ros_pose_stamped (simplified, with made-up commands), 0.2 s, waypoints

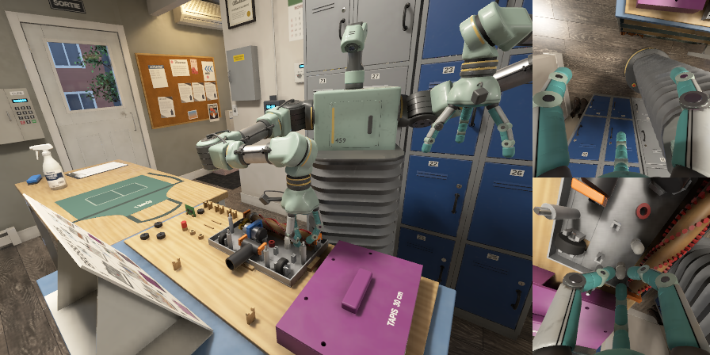R 445 -147 65, 0 2 -100, -91 42 0, 21, tips 0 -19 147, 16 10 146, -16 9 147. L 344 225 287, 0 0 -100, 21 -98 0, 142, tips 0 82 147, 71 -41 147, -71 -41 147. Base. Camera 1006 -72 445, -91 -25 -34, -24 97 -7
right_pose: {position: {x: 0.4449, y: -0.1468, z: 0.0647}, orientation: {x: -0.537, y: 0.844, z: 0.006, w: 0.006}}
right_gripper: {position: 0.0214}
right_thumb: {thumb_x: 0.0000, thumb_y: -0.0186, thumb_z: 0.1468}
right_index: {index_x: 0.0160, index_y: 0.0096, index_z: 0.1465}
right_middle: {middle_x: -0.0164, middle_y: 0.0093, middle_z: 0.1465}
left_pose: {position: {x: 0.3436, y: 0.2250, z: 0.2872}, orientation: {x: -0.994, y: -0.106, z: -0.001, w: 0.000}}
left_gripper: {position: 0.1421}
left_thumb: {thumb_x: 0.0000, thumb_y: 0.0820, thumb_z: 0.1466}
left_index: {index_x: 0.0711, index_y: -0.0411, index_z: 0.1465}
left_middle: {middle_x: -0.0711, middle_y: -0.0410, middle_z: 0.1465}
base: {forward: 0.0000, left: 0.0000, turn_left: 0.000}

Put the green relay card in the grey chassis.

right_pose: {position: {x: 0.4361, y: -0.1706, z: 0.1004}, orientation: {x: -0.507, y: 0.862, z: 0.006, w: 0.012}}
right_gripper: {position: 0.0195}
right_thumb: {thumb_x: 0.0000, thumb_y: -0.0185, thumb_z: 0.1463}
right_index: {index_x: 0.0160, index_y: 0.0086, index_z: 0.1465}
right_middle: {middle_x: -0.0160, middle_y: 0.0090, middle_z: 0.1465}
left_pose: {position: {x: 0.3435, y: 0.2250, z: 0.2872}, orientation: {x: -0.994, y: -0.106, z: -0.001, w: 0.001}}
base: {forward: 0.0000, left: 0.0001, turn_left: 0.000}
